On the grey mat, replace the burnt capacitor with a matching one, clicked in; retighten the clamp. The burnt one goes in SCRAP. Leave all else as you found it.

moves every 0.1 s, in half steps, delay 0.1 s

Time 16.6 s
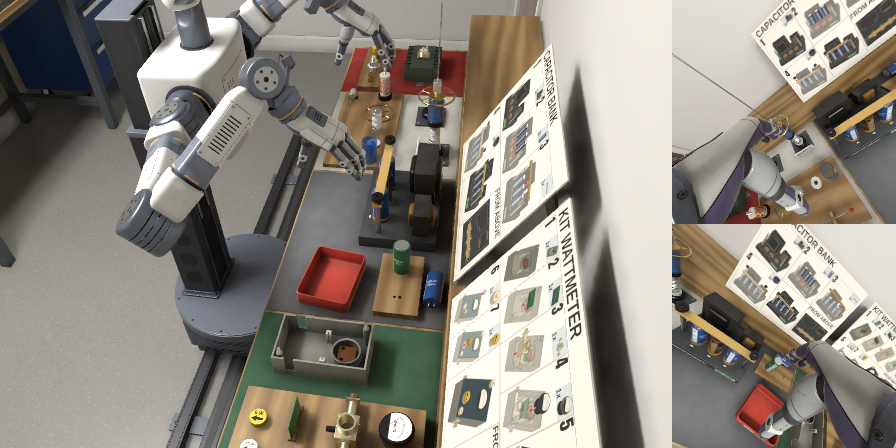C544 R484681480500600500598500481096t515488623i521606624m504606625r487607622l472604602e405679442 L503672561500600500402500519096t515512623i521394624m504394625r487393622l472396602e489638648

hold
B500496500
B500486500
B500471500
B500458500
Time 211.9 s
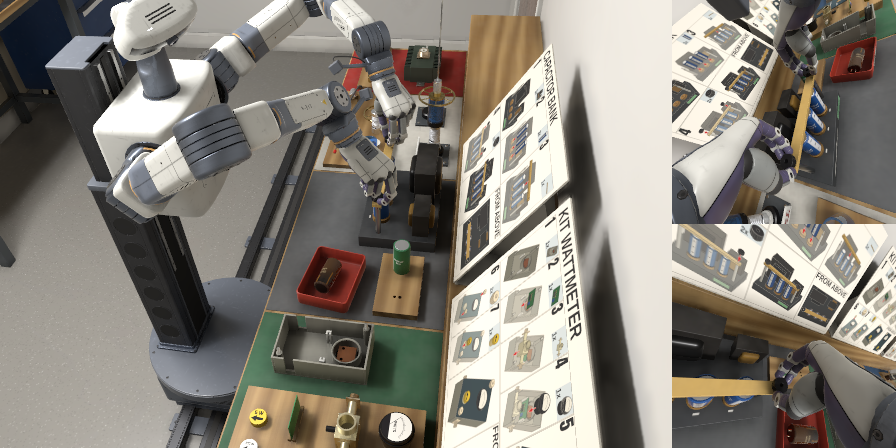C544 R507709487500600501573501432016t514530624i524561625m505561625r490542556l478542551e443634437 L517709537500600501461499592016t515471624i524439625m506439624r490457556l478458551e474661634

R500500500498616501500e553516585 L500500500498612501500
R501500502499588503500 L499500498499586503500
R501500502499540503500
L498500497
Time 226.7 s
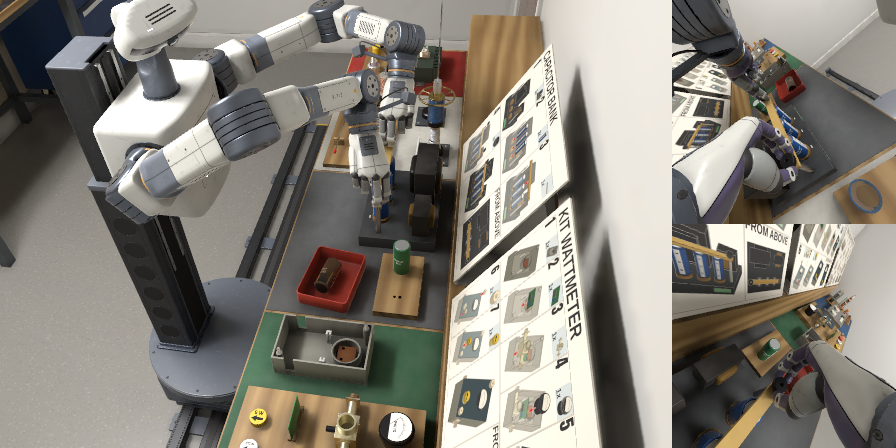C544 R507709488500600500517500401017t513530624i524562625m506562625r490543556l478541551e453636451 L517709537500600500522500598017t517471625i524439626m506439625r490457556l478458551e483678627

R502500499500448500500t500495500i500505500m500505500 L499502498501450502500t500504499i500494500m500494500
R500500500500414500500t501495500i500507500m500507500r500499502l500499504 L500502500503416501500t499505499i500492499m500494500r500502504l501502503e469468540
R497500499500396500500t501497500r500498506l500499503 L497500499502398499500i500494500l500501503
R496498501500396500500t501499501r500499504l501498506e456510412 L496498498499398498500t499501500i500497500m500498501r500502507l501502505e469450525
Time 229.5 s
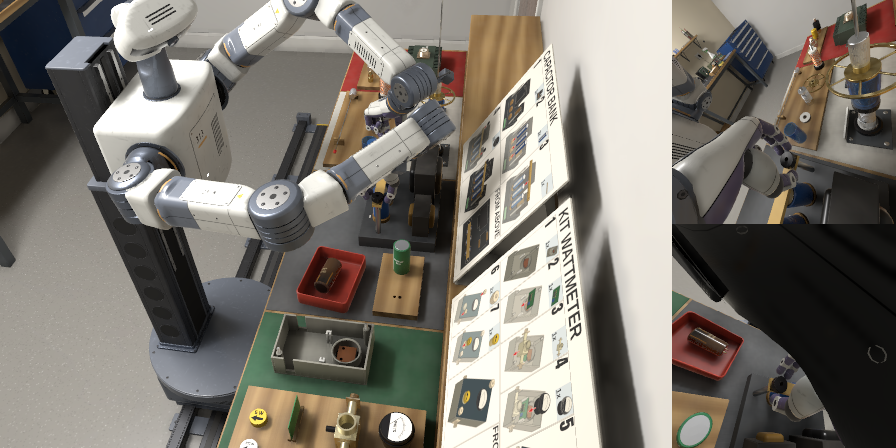C544 R507709487501600500412500547030t515525624i524570625m507570625r490540566l479540559e464674437 L517709537501600500553500415030t515476624i524431626m507430626r490460566l479461559e476636570

hold
hold
Rt500505500i500495500m500496501 Lt500496501i500506500m500506500
R500500500500502500500 L500502500500502500500
R500500500500504500500t500505500i500495500m500495500 L500502500500504500500t500495500i500506500m500506500
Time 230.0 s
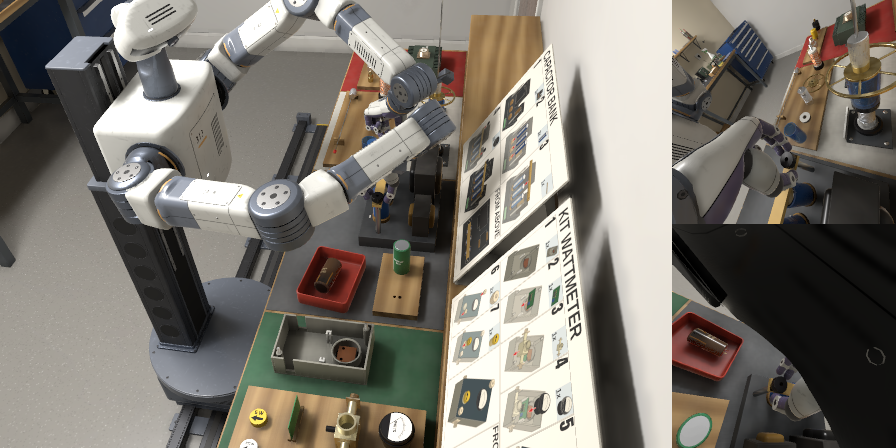C544 R507709488500600500412500547026t515527624i524567625m507568625r490540566l479540559e464674437 L517709537501600500553500415026t516474625i524434626m507433626r490460566l479461559e476636570

R500500500500506500500t500504500i500495500m500494500 L500500500500506500500t499494500i500501500m500506500e504502507
R500502500500506500500t500499500i500495500m500494500 L500500500500506500500t499494499m500501499e507506510
R500502500500508500500t500499500i500499500m500495500 L500500500500508500500t500497499e507506510
R502502499500512500500t500506499i499497499m500498499 L500500500500512500500t501491497i499507498m499506497r500499499
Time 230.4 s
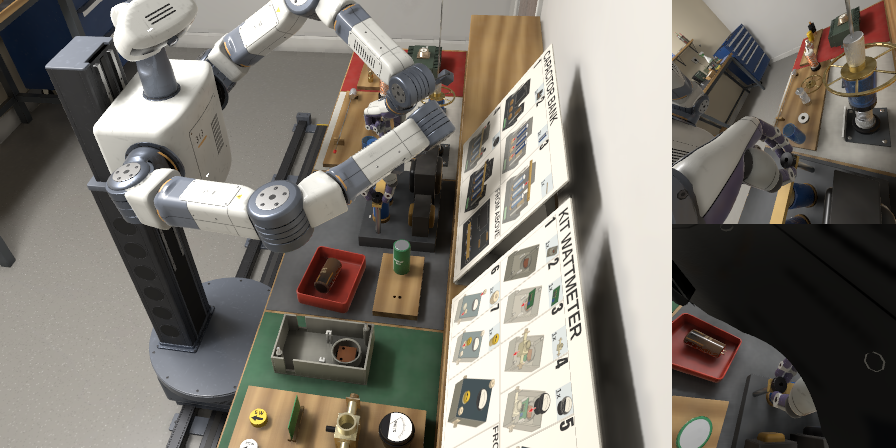C544 R507709488500600500414500551019t515528625i524563626m507562626r490540566l479540559e464674436 L517709537501600500549500413019t515470625i524435626m507436626r490460566l479461559e477637571

R501500497500524500500t501516496i499494498m499495497r500500498l500500499 L500500500500522500500t502483494i498512496m499511496r500500497l500500498
R501502497500560500500t502524492i498489496m499490495r500500497l500500497e473498451 L500500500500558500500t502476491i498515495m499514495l501500497
R500500500499600498500t504525491i498487496m499488495 L500500500500596500500i498513496m499512495r500500497e489478534
R499500498501622497500r500500497 L500500500500616500500r500500497l501499497e494484559
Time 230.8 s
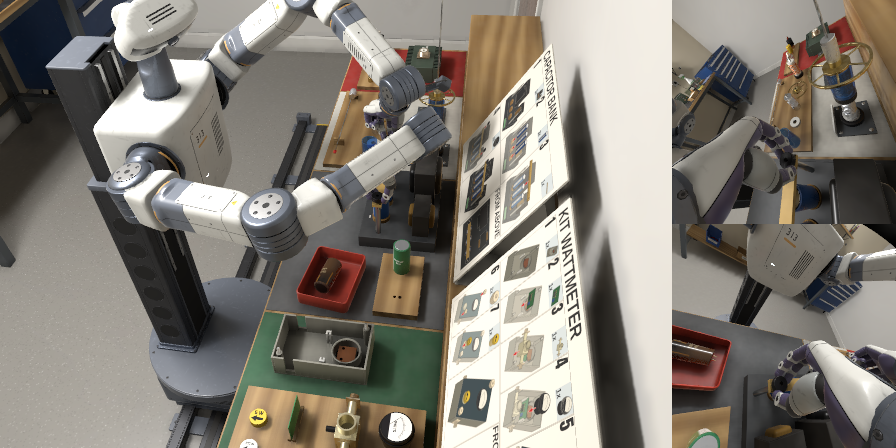C544 R507709487500600499432501573015t514531624i524563625m506561625r490540564l478540557e462674432 L517709537500600500523499403015t516468624i524438625m506438625r490460563l479461557e476635573

R500500500502626499500r500500497l501501498 L500500500500622500500r500500497e504498583
R500500500502624499500i497487495m500489495l501501498 L502498499500620500500r500500497l500500498
R498500501502622499500r500500497l501501498 L502500499500616500500r500500497l500500498
R498500501503612498500e434456457 L502498499499606498500
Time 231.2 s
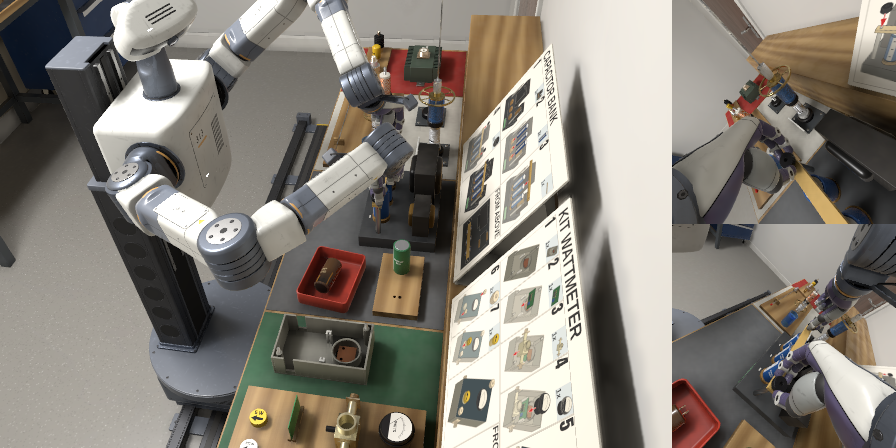C544 R507709487500600498511502599015t514531624i524562625m506560625r490540561l479540555e447671414 L517709537499600500443499418015t516468624i524438625m505438625r490460560l479461554e476634588

R498498501503600498500r500501497l500500498e442434478 L502498499499598498500
R498498501502594499500 L502500499499592498500t501477492r500499498l500499498
R499500503500592500500 L502500499500588500500e489522586
R499500503500592500500t506524491r500501498l500501498 L502500499500586500500
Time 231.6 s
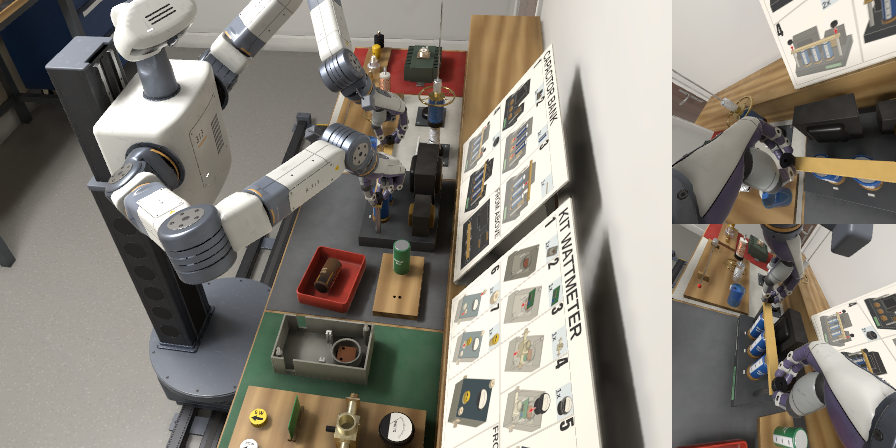C544 R507709487500600500573501568015t513531624i524562625m506560625r490541558l479541553e436660409 L516709537500600500404500472015t515468624i524439625m505439625r491460558l479460552e474635606

R499498503499592498500 L502500499500588500500t502477491m501511496r499499499l500499499e488538587
R499500503499596498500 L502500499498594501500
R501498502499600498500t507525491i498488496r499502499 L500500500498596501500
R501498502500598500500 L502500499498594501500t503476491r500498499l500499500e496556563
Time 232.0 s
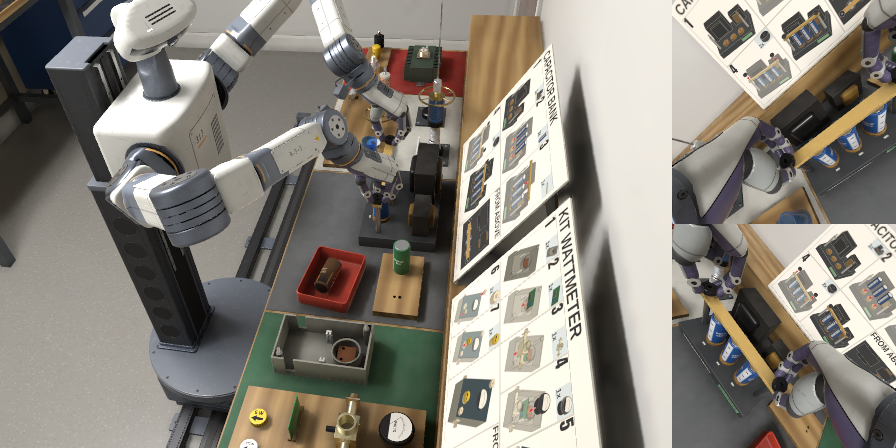C544 R507709487499600500599501510015t513531624i524562625m506561625r490542556l478542551e435647415 L516709537499600501406499534015t514469624i524439625m506438625r490459556l478459551e471643622

R501498502498596501500 L502500499498592501500
R501498502497596499500 L501500497497592499500e517582537
R502498503497596499500 L501500497497592499500e533608524
R504498502497598499500t509525491 L501500497500594500500e544620502
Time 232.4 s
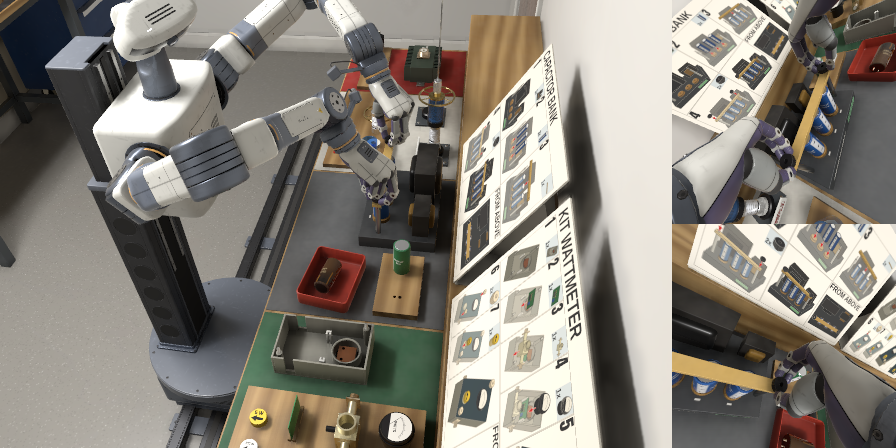C544 R507709487500600501585501447015t511531624i524561625m506561625r489543556l478542551e442638430 L517709537500600500445500583015t514470624i524440625m506439625r490457556l478458551e472656633

R503498501498604501500 L501500497501600502500e548608478
R502498499498614501500t513525491 L499500498499610503500
R502498499498594501500 L499500498499592503500
R499498498498552501500t513525491m499486494 L498498497498552501500
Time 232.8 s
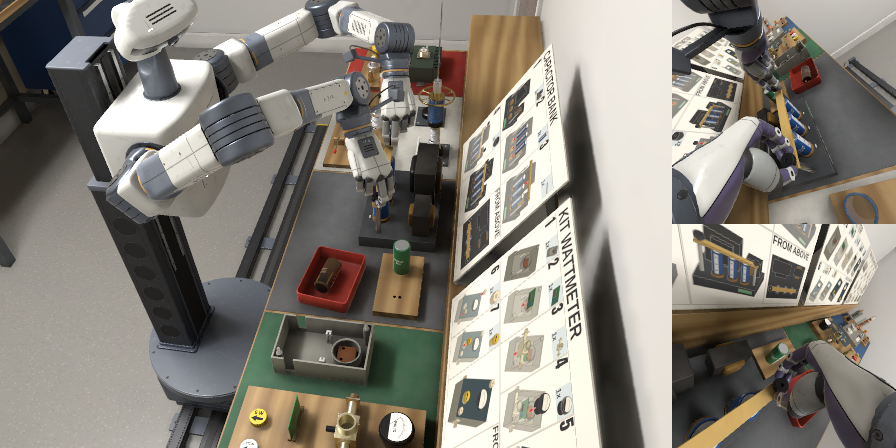C544 R507709488500600501529501404015t510532624i524559625m507563626r489543556l478542551e451636447 L517709537500600500511500599015t517469624i524439625m506440625r490457556l478458551e481676631

Lt498476491m499508496
Rt515525491m498485493
hold
Rt512519494i498493498m499488495 L496500498501498502500t497481494i498509497m500505498
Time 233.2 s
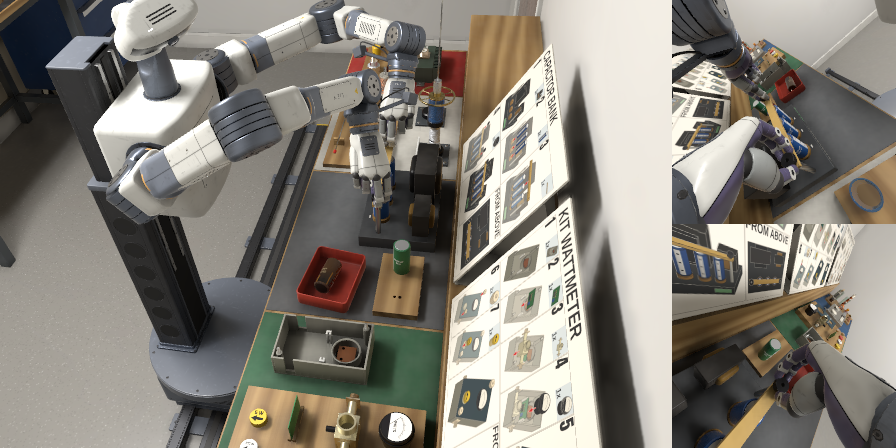C544 R507709488500600500516500401015t511531624i524559625m506563626r489543556l478542551e453637451 L517709537500600499524501597015t519469624i524438625m505441625r490457556l478458551e483678627

R499498498500486500500t503507499i499498500m501496499 L498500497501486502500t499494498i499503499m500502499
R499498498500474500500t499499500i500501500m501502500 L498498497503474501500t500501500i500499500m500499500
R499498498500478500500t499497500i500503500m501504500 L498498497503478501500t500503500i500497500m500497500
R499498498500490500500t499496500i500505500m501505500e493492497 L497498499t500504500i500495500m500495500
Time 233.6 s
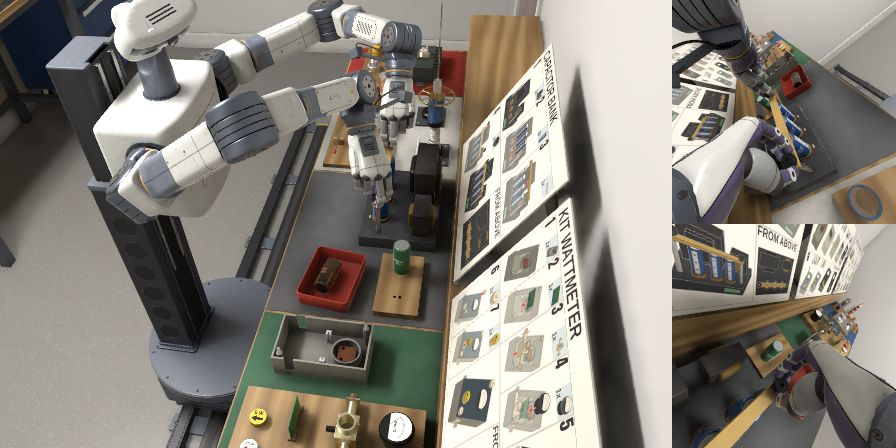C544 R507709488499600500527500404018t511529624i525561625m507564626r489543556l478542551e452636450 L517709537500600500513500599018t518472625i524437626m505439625r490457556l478458551e482678628

R500496500t502484500i501517500m500515500r500498504l500498504 L498496501t499515499i500484500m500482500r500502504l501502503
R500490500t504478500i499522500m499518500r500499504l500499503 L498490501t498523499i500480500m501478500r500501504l500501503
R498472501500498500500t504484500r500498507l501498506 L498472501500498500500t497516500r500502507l501502505
R495456496500492500500i499508500r500500504l501500503 L497456507500492500500t498506500l500501503
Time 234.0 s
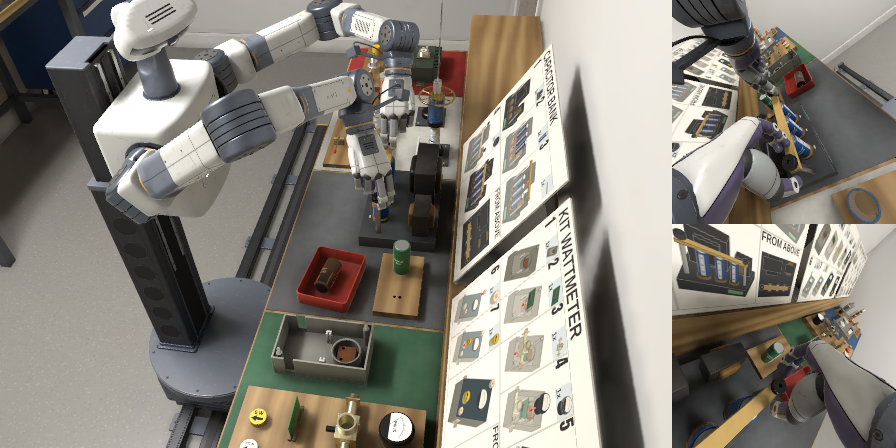C544 R507707487499600500529500404053t513512625i525580626m507580626r490542559l478540554e451635449 L517707537500600500511500599054t517489624i524420626m506420625r490459559l478459554e482677629

R483450485500466500500t501499500r500500504l500500503 L484444530500468500500r500500504e469468537
R469454475500438500500r500500502l500500502 L468442557500440500500r500500502l500500502e441462570
R456460466500420500500r500500502 L457442576500420500500r500500502
R453466464500412500500e418508386 L453444581500414500500r500500502
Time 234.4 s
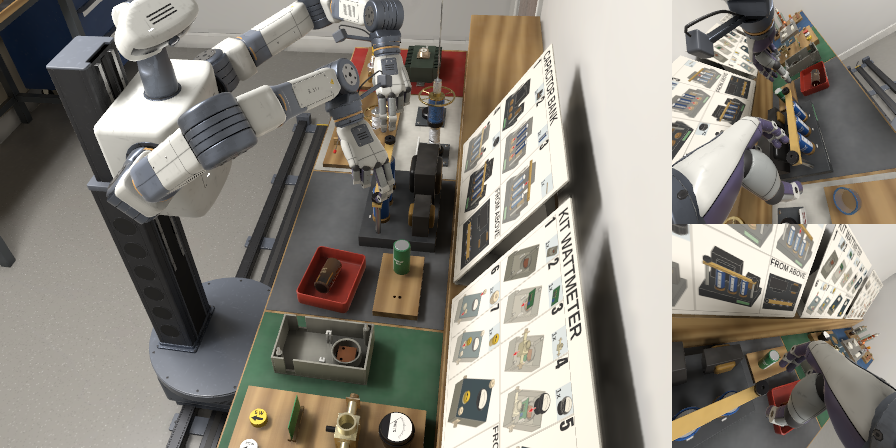C544 R503698484499600500555500417060t515509625i524584626m507584626r490541564l478540558e444632441 L513697545500600500483500599060t515491624i524416625m506416625r490459564l478460557e476671636

R456470462500410500500r500500501l501500501e412524381 L458450578500416500500r500500502l500500502
R457470464500412500500r500499501e411542386 L462456570501424502500
R457470464500412500500e412558392 L473468554501442502500
R457470464500410500500r500499501e416570402 L481478536501460502500l501501501
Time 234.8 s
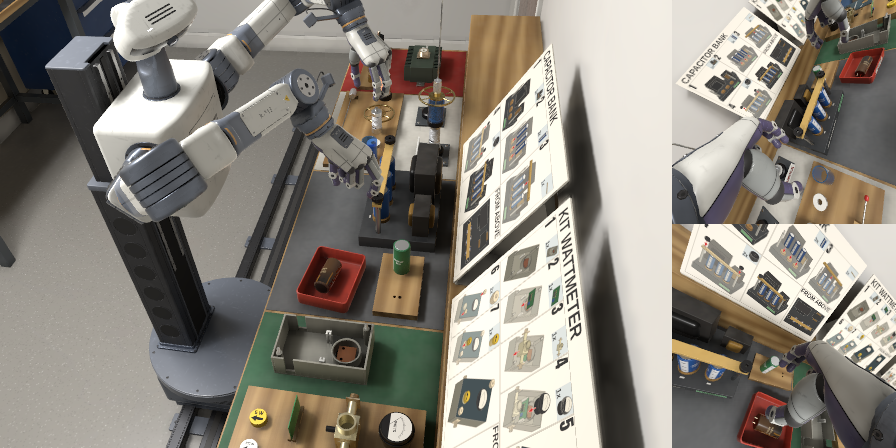C544 R494692477500600500593500464060t515509625i524584626m506584626r490541565l479540559e427636418 L504687560500600500434500575060t515491624i524416625m506416625r490459566l478460559e461667650

R460470464500416500500e424570418 L490488518501480502500
R464474467501422502500e438566438
R472480475501440502500
R481488486500460500500
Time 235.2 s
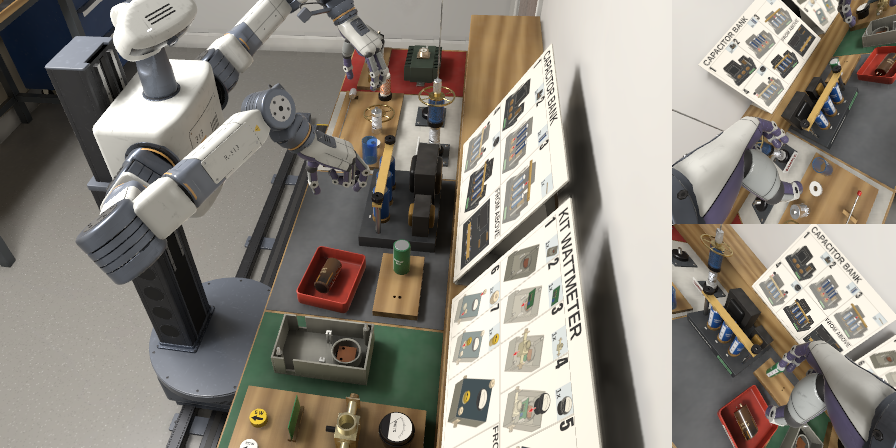C544 R486686470500600500598500520060t515509625i524584626m506584626r490540566l479540559e412649401 L502685563500600500424500565060t515491624i524416625m506416625r490459566l479461560e457666652

R491494494500480500500
hold
hold
R500500500
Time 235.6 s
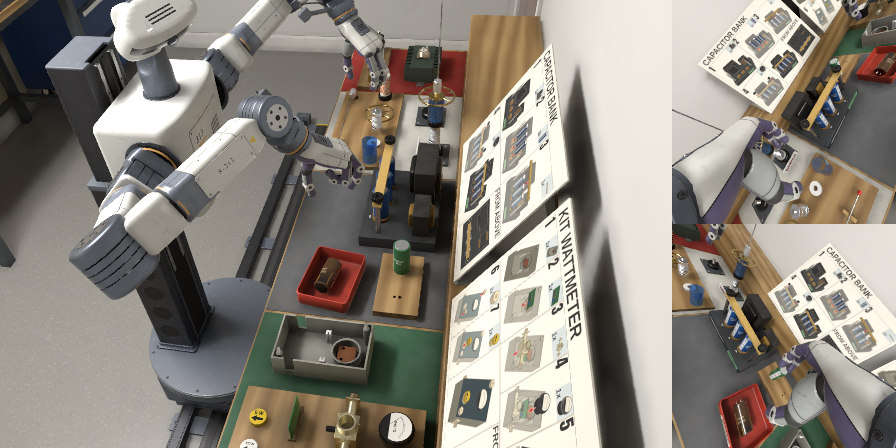C544 R484685469500600500595500532060t515509625i524584626m506584626r490540566l479540559e409654398 L503685563500600500425500566060t515491624i524416625m506416625r490459566l479461560e457666652

hold
hold
hold
hold
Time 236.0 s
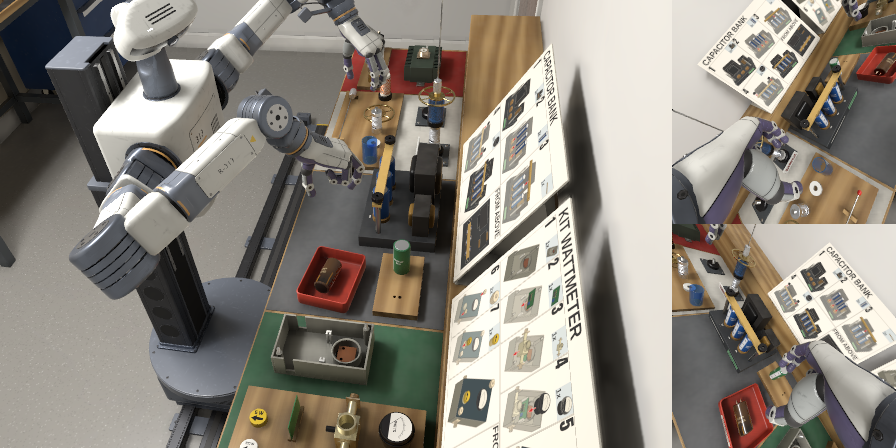C544 R484685469500600500595500532060t515509625i524584626m506584626r490540566l479540559e409654398 L503685563500600500425500566060t515491624i524416625m506416625r490459566l479461560e457666652

hold
hold
hold
hold
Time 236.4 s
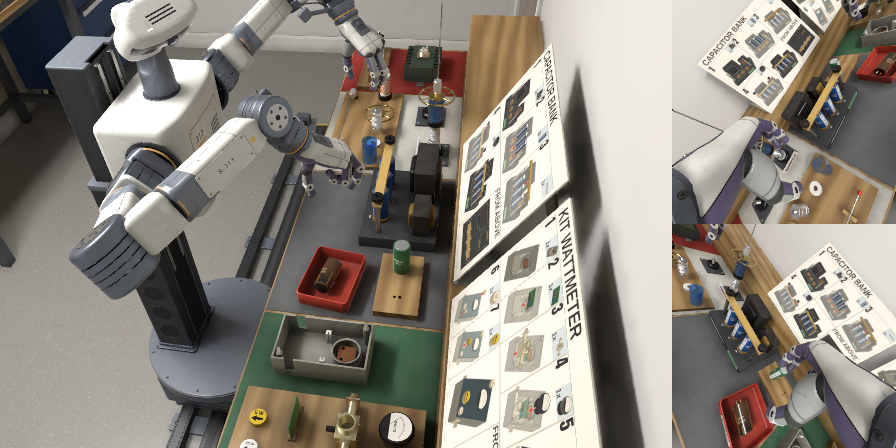C544 R484685469500600500595500532060t515509625i524584626m506584626r490540566l479540559e409654398 L503685563500600500425500566060t515491624i524416625m506416625r490459566l479461560e457666652

done
